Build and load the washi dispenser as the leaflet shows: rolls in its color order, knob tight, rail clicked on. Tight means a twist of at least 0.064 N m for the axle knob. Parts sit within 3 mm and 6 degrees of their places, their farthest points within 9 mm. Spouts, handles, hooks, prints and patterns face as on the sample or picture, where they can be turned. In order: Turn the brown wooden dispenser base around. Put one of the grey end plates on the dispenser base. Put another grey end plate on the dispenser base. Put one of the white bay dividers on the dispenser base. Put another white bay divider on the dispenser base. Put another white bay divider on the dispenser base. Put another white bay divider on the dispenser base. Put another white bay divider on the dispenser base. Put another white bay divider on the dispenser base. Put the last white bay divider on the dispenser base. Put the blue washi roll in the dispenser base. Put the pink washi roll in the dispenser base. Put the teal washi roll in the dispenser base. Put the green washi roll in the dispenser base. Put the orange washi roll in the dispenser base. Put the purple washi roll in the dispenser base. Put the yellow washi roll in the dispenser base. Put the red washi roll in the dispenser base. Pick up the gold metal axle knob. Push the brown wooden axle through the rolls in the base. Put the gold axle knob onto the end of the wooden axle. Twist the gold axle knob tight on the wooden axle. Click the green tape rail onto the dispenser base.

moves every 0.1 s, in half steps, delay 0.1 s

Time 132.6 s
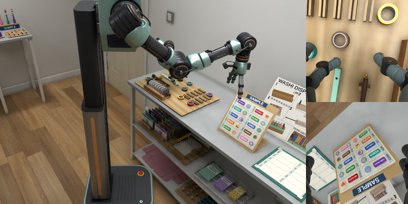C533 R601660530500600500494500600126t500425646i512574647m488574647e527626517 L545712645536592484429516432068t500534646i512429647m488468647e447639652

L552500563473478453500
L539502554480482463500
L532502542484484469500
L528502539484486471500
L528508537484486473500
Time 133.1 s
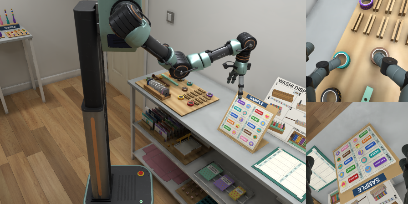C533 R601660530500600500494500600126t500425646i512574647m488574647e527626517 L558712659569568476449522417068t500534646i512429647m488468647e448634660

L528522535485488475500
L528534531485488475500
L525538527489490477500
L515538513495494486500
L504534504
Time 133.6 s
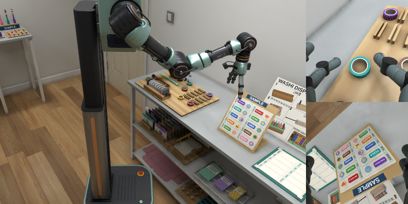C533 R601660530500600500494500600126t500425646i512574647m488574647e527626517 L566719668585548476463521410068t500534646i512429647m488468647e460641653

L498518498
L496504496500500500500
L496498498
hold
hold
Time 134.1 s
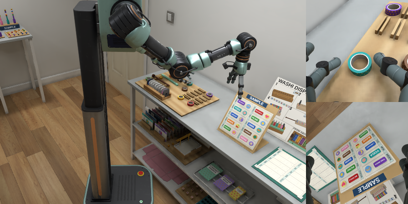C533 R601660530500600500494500600126t500425646i512574647m488574647e527626517 L566723668585547476463521409068t500534646i512429647m488468647e466643650

hold
L500496498
L500494498
hold
hold
L496510496
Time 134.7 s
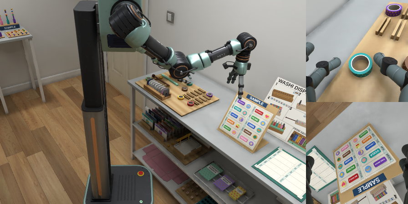C533 R601660530500600500494500600126t500425646i512574647m488574647e527626517 L566723668585547476463521409068t500534646i512429647m488468647e466643651

L494520494
L496522494
L498518496
L500510496
L498504498500498500500
